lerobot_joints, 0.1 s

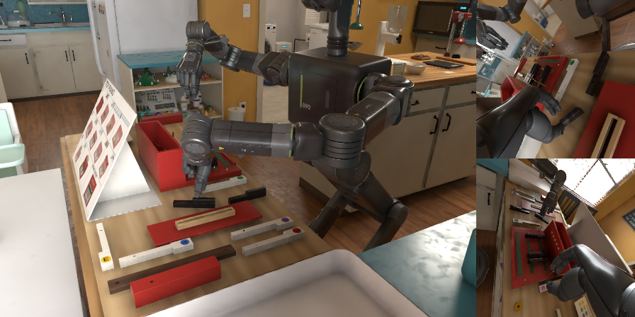R joints -32 86 65 124 109 -79 -8, 338 -339 1072, 1 0 -100, 74 67 0, 22, tips 15 29 124, 23 66 126, 6 65 126, -10 40 66, -21 39 60. L joints 89 21 -85 63 121 -80 -91, 533 35 926, 14 -10 -99, 60 80 0, 23, tips 14 -28 124, 24 -65 125, 6 -66 125, -10 -40 66, -21 -39 59. Torso joints 263. Base. Camera 940 802 1416, -52 -75 -42, -82 57 1
{"right_j1.pos": -32.3, "right_j2.pos": 85.9, "right_j3.pos": 65.1, "right_j4.pos": 123.6, "right_j5.pos": 108.9, "right_j6.pos": -79.0, "right_j7.pos": -7.9, "right_grip.pos": 23, "right_thumb_x.pos": 15.2, "right_thumb_y.pos": 28.7, "right_thumb_z.pos": 124.4, "right_index_x.pos": 23.3, "right_index_y.pos": 65.7, "right_index_z.pos": 125.7, "right_middle_x.pos": 6.0, "right_middle_y.pos": 65.3, "right_middle_z.pos": 125.5, "right_ring_x.pos": -9.6, "right_ring_y.pos": 40.2, "right_ring_z.pos": 65.8, "right_little_x.pos": -20.6, "right_little_y.pos": 39.0, "right_little_z.pos": 59.6, "left_j1.pos": 89.1, "left_j2.pos": 20.6, "left_j3.pos": -85.2, "left_j4.pos": 62.9, "left_j5.pos": 121.4, "left_j6.pos": -79.5, "left_j7.pos": -91.2, "left_grip.pos": 24, "left_thumb_x.pos": 14.5, "left_thumb_y.pos": -28.0, "left_thumb_z.pos": 124.4, "left_index_x.pos": 23.8, "left_index_y.pos": -65.4, "left_index_z.pos": 125.5, "left_middle_x.pos": 6.5, "left_middle_y.pos": -65.7, "left_middle_z.pos": 125.0, "left_ring_x.pos": -10.0, "left_ring_y.pos": -40.3, "left_ring_z.pos": 66.2, "left_little_x.pos": -21.0, "left_little_y.pos": -38.7, "left_little_z.pos": 59.4, "t1.pos": 263.4, "forward.pos": 0.0, "left.pos": 0.0, "turn_left.pos": 0.0}

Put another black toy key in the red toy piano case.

{"right_j1.pos": -32.2, "right_j2.pos": 85.9, "right_j3.pos": 65.1, "right_j4.pos": 123.6, "right_j5.pos": 108.9, "right_j6.pos": -79.0, "right_j7.pos": -7.9, "right_grip.pos": 23, "right_thumb_x.pos": 15.3, "right_thumb_y.pos": 28.2, "right_thumb_z.pos": 125.1, "right_index_x.pos": 23.3, "right_index_y.pos": 65.8, "right_index_z.pos": 125.7, "right_middle_x.pos": 5.9, "right_middle_y.pos": 65.3, "right_middle_z.pos": 125.5, "right_ring_x.pos": -9.6, "right_ring_y.pos": 40.2, "right_ring_z.pos": 65.5, "right_little_x.pos": -21.1, "right_little_y.pos": 38.9, "right_little_z.pos": 60.0, "left_j1.pos": 88.4, "left_j2.pos": 20.4, "left_j3.pos": -85.2, "left_j4.pos": 62.7, "left_j5.pos": 121.0, "left_j6.pos": -79.1, "left_j7.pos": -91.6, "left_grip.pos": 24, "left_thumb_x.pos": 14.6, "left_thumb_y.pos": -27.9, "left_thumb_z.pos": 124.4, "left_index_x.pos": 23.8, "left_index_y.pos": -65.5, "left_index_z.pos": 125.5, "left_middle_x.pos": 6.4, "left_middle_y.pos": -65.7, "left_middle_z.pos": 125.0, "left_ring_x.pos": -10.2, "left_ring_y.pos": -40.7, "left_ring_z.pos": 66.0, "left_little_x.pos": -20.7, "left_little_y.pos": -38.6, "left_little_z.pos": 59.3, "t1.pos": 263.4, "forward.pos": 0.0, "left.pos": 0.0, "turn_left.pos": 0.0}
